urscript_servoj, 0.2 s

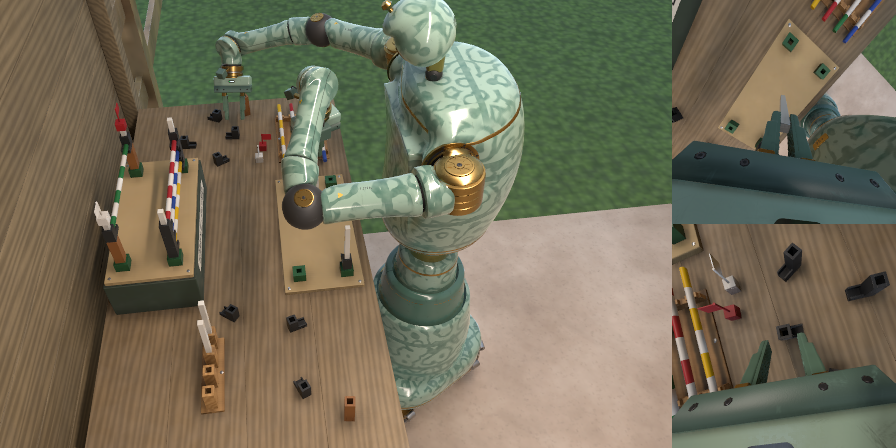R joints 83 56 -94 47 -82 93 -128, 535 -457 67, 7 50 -86, 99 -13 0, 37. L joints 91 5 -69 114 140 -135 -88, 325 -40 248, 4 -9 -99, -91 -42 0, 11. Torso joints 350. Base. Camera 422 1055 1188, -9 -67 -74, -99 14 0
servoj([1.4520, 0.9782, -1.6375, 0.8141, -1.4301, 1.6180, -2.2346]) # right
rq_move(168) # right
servoj([1.5857, 0.0939, -1.2048, 1.9934, 2.4405, -2.3635, -1.5306]) # left
rq_move(229) # left
set_torso([0.350])
set_base([0.000, 0.000, 0.0000])

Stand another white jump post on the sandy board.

servoj([1.5529, -0.0087, -1.2094, 1.9493, 2.4173, -2.3852, -1.6264]) # left
rq_move(240) # left
set_base([0.000, 0.000, -0.0006])
